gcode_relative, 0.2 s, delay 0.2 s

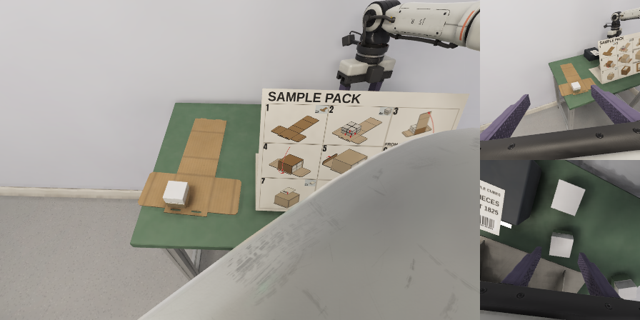R 358 -620 87, -19 9 -98, -39 -92 0, 77. L 352 245 390, 49 -70 -52, -79 -61 7, 128. Base. Head -36 52. Camera 131 -44 549, 50 -36 -79, -59 -81 0

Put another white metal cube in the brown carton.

T1 G91 G1 X0.2 Y1.1 Z-16.7 A0.0 B0.0 C0.0 S63.9
